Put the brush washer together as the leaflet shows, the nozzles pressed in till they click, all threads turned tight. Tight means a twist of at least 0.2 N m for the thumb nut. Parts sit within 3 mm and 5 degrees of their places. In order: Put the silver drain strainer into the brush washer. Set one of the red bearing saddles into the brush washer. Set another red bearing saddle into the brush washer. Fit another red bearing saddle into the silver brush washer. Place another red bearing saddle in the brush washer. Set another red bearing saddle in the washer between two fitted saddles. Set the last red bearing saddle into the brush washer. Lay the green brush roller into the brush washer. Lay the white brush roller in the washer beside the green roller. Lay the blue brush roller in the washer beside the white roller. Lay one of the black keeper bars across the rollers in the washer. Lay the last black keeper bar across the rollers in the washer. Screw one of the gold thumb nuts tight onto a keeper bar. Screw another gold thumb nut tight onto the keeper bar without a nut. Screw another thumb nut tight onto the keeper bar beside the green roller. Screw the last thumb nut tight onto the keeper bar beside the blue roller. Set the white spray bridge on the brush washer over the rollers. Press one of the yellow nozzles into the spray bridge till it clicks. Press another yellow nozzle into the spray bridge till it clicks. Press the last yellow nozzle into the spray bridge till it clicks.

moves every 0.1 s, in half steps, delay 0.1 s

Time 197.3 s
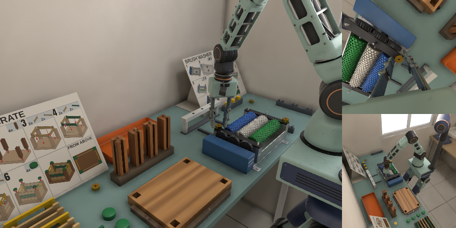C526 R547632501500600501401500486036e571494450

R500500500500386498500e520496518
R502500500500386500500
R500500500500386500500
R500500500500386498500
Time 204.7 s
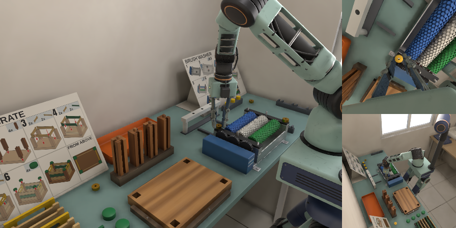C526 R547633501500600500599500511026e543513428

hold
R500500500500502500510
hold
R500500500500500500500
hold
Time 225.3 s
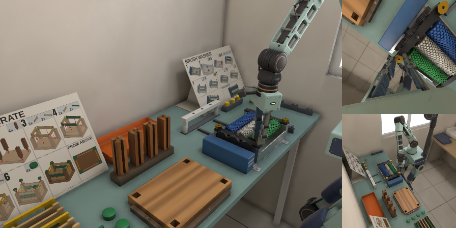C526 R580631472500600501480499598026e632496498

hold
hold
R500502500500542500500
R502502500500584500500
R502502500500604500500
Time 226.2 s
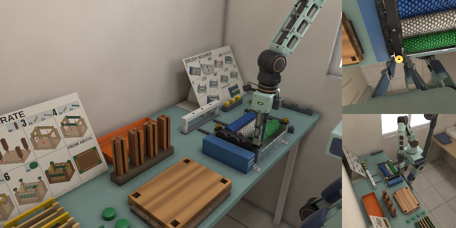C526 R580632472500600501568499573026e630492487

R502502500500614500500
R502502500500614500500
R502502500500616502500
R502502500500616502500
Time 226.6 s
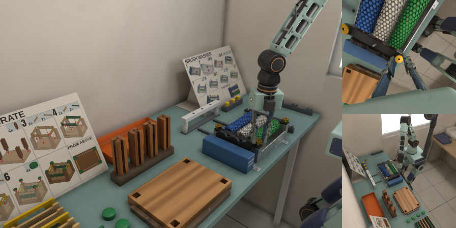C526 R580632472500600501600500506026e629490480

R502502500500616500500
R502502500500616500500
R502502500500616502500
R502502500500616500500
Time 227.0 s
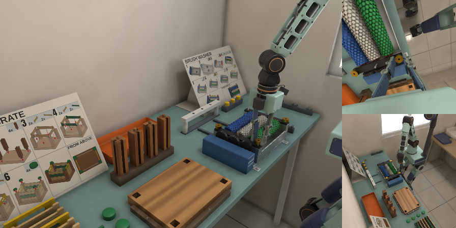C526 R580632472500600500559500420026e628489473

R502502500500616500500
R502502500500616500500
R502502500500614500500
R502502500500616500500
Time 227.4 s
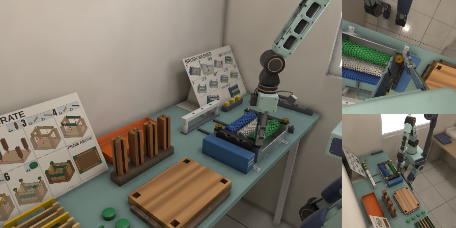C526 R580632472500600500476500403026e627488468

R502502500500616500500
R502502500500614502500
R502502500500614502500
R502502500500616500500
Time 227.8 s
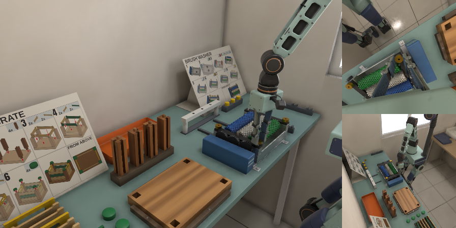C526 R580632472500600501410500457026e626488462

R502502500500616500500
R502502500500616502500
R502502500500616502500
R502502502500614502500
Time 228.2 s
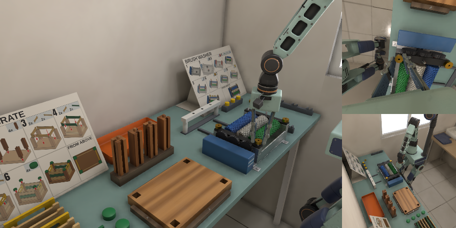C526 R580632472500600501409500542026e625488457

R502500502500616502500
R502500502500616502500
R502502500502612500500
R502502500502602500500
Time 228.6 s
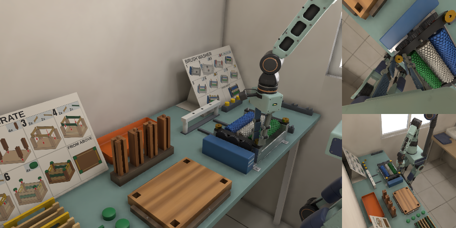C526 R580632472500600500475500597026e624489452

R502502502502586500500e493508459
R502500502502550500500
R502500502502516500500
hold
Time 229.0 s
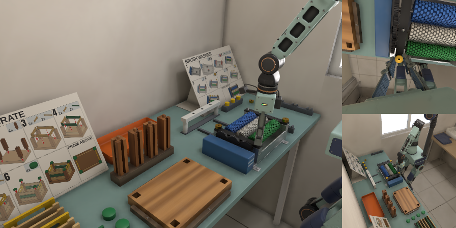C526 R580632472500600500535500594026e623490445

hold
R502500502500500500510
hold
R502500502502498500500
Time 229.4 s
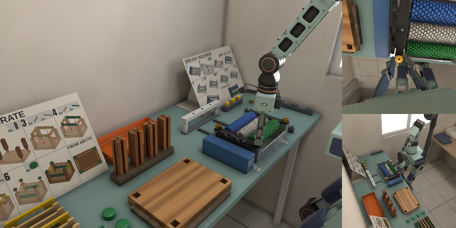C526 R580632472500600500537500593026e623490445

hold
R498500498500476500500e497502488
R498496498500438498500
R498494498500408498500
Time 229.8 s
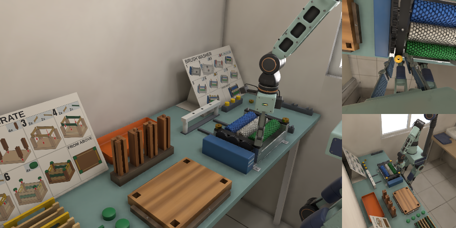C526 R580632472500600500530500596036e623491444

R500496500500392500500
R500500500500388500500
R500500500500386500500
R500500500500386498500
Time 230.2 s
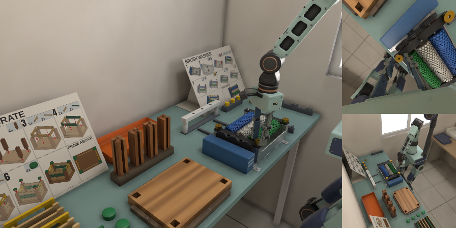C526 R580631471500600501454499589036e624489449

R500500500500384498500
R500500500500386500500
R500500500500386500500
R500500500500386498500
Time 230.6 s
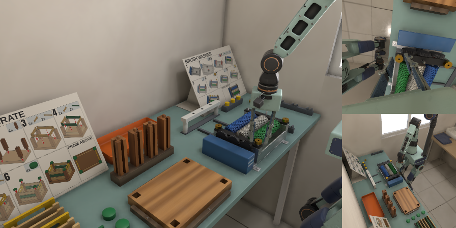C526 R580631472500600501402500521036e625488455

R500500500500384498500
R500500500500386498500
R500500500500388500500
R500500500500386500500
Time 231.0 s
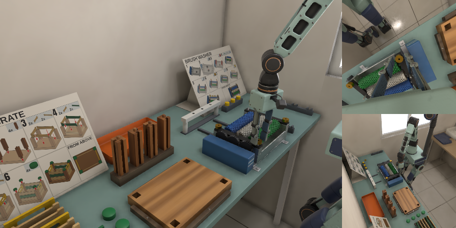C526 R580631472500600501421501438036e626488461

R500500500500386498500
R500500500500386498500
R500500500500386498500
R500500500500386500500
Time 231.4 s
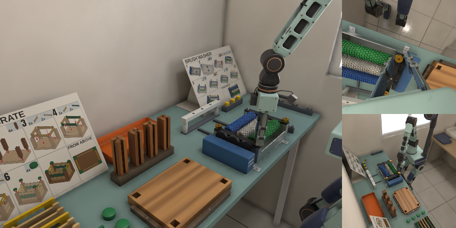C526 R580631472500600501497501400036e627488466

R500500500500386500500e503500516
R500500500500386500500
R500500500500384498500
R500500502500386498500
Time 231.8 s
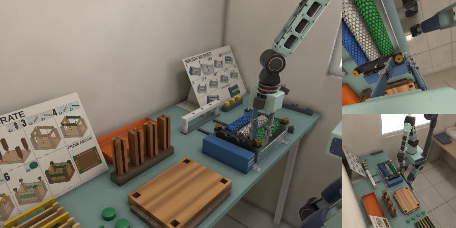C526 R580631472500600501575501434036e628488470

R500500500500384500500
R500500500500386500500
R500500500500386500500
R500502500500386500500
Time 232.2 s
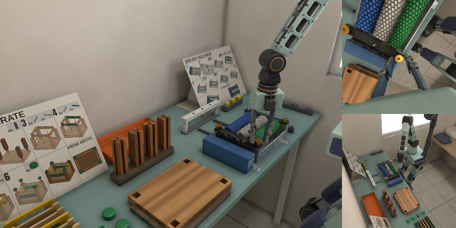C526 R580631472500600501600500505036e629489476

R500502500500386500500
R500502500500386500500
R500502500500386500500
R502502500500402500500
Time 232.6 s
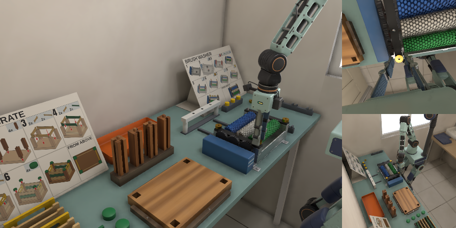C526 R580632472500600501551500586036e630490483

R500502500500434500500
R500502500500462500478
hold
hold
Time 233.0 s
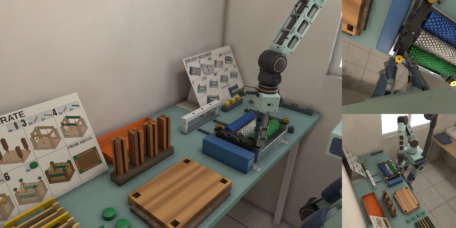C526 R580632472500600501499499600036e630492489

hold
hold
hold
hold
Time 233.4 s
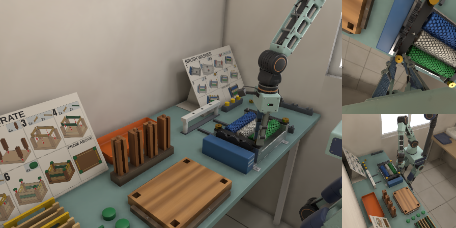C526 R580632472499600501498499600024e630492489

hold
R500500500500540500500
R500500500500582500500
R500500500500602500500
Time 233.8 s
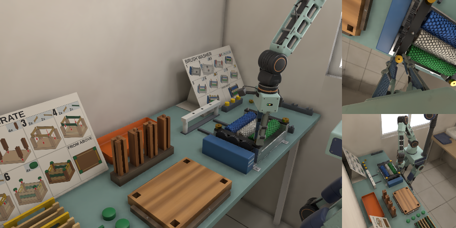C526 R580632472499600501510500600024e630492488

R500500500500608500500
R500500500500612500500
R502500500500612500500
R502500500500612500500
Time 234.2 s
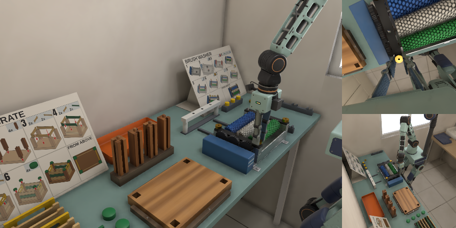C526 R580632472500600501579500561024e629490481

R502500500500610500500
R502500500500612500500
R502500500500614502500
R502500500500612502500
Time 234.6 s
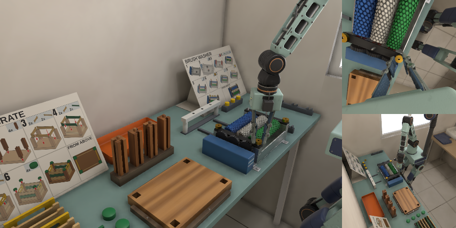C526 R580632472500600501598500481024e628489474

R502500500500612502500
R502500500500612500500
R502500500500612500500
R502500500500610502500
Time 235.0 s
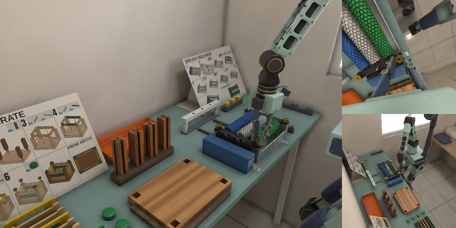C526 R580632472500600500549500413024e627488469

R502500500500612502500
R502500500500614500500
R502500500500612500500
R502500500500612500500
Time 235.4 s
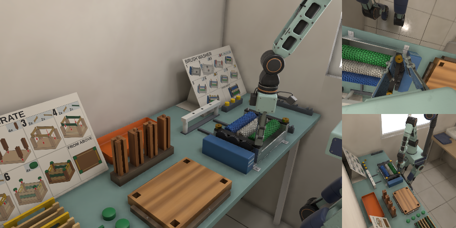C526 R580632472500600501467500406024e626488464

R502498500500612500500
R502498500500612502500
R502498500500610502500
R502498500500610502500
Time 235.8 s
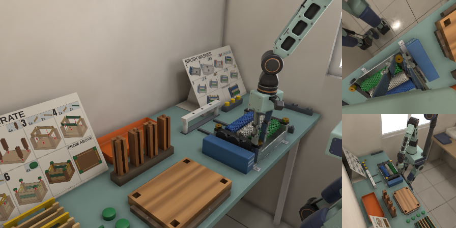C526 R580632472500600501407500463024e625488459

R502498500500612502500
R502498500500612502500
R502498500500612502500
R502498500500612502500
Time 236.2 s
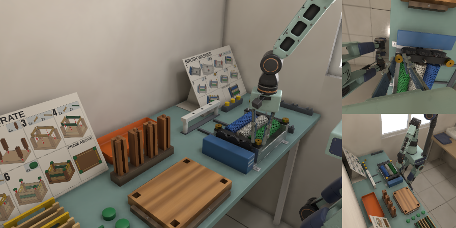C526 R580632472500600501411500546024e624489454

R500498500500612502500
R500498500500612502500
R500498500500608502500
R500498500500600502500
